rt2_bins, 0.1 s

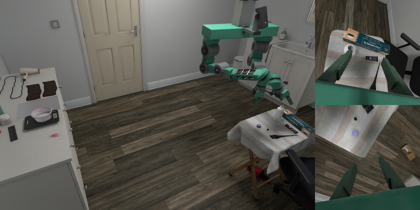R 490 -54 884, 0 0 -100, 88 -48 0, 57. L 477 224 877, 9 64 -76, 98 6 17, 80. Base. Camera 1577 -1003 1704, -82 16 -55, 19 98 0

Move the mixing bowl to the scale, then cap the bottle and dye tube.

0 130 128 117 128 129 162 127 115 124 116 144 127 115 59 128 128 128
